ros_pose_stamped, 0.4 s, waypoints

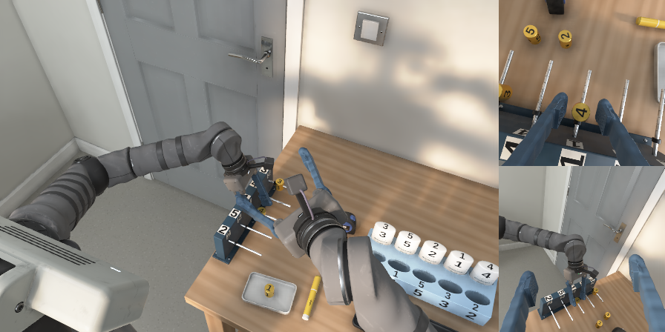R 433 38 1243, 38 87 -32, 89 -24 39, 124. L 579 219 849, 15 -40 -91, -93 -37 0, 40. Camera 70 -293 1822, 46 50 -74, 71 -70 -3
right_pose: {position: {x: 0.4327, y: 0.0379, z: 1.2432}, orientation: {x: -0.570, y: -0.578, z: -0.545, w: 0.210}}
right_gripper: {position: 0.1240}
left_pose: {position: {x: 0.5790, y: 0.2191, z: 0.8492}, orientation: {x: 0.808, y: -0.548, z: 0.179, w: 0.123}}
left_gripper: {position: 0.0401}

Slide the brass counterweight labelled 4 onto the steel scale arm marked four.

right_pose: {position: {x: 0.4327, y: 0.0379, z: 1.2433}, orientation: {x: -0.570, y: -0.578, z: -0.545, w: 0.209}}
left_pose: {position: {x: 0.5788, y: 0.2191, z: 0.8335}, orientation: {x: 0.808, y: -0.548, z: 0.180, w: 0.123}}
